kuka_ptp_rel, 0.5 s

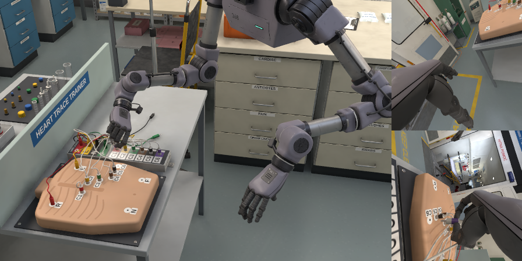R joints 6 0 96 49 -62 -100, 550 -137 133, 64 11 -76, 12 96 24, 1, tips 15 34 108, 22 55 109, 5 45 63, -12 43 55, -28 40 51. L joints -34 37 124 14 -50 26, 329 383 140, 0 0 -100, -100 0 0, 96, tips 15 12 123, 26 -105 124, 5 -106 125, -16 -106 122, -40 -102 103. Torso joints 616. Base. Camera 1007 1070 1044, -46 -69 -56, -83 56 -1

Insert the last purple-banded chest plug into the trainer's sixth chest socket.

R: PTP_REL {A1 2.79, A2 -1.27, A3 -9.67, A4 3.18, A5 5.19, A6 -8.58}
R: GRIP(0.0)
R: SET_thumb({thumb_x -0.6, thumb_y -0.9, thumb_z 0.2})
R: SET_index({index_x 0.0, index_y 0.3, index_z 0.6})
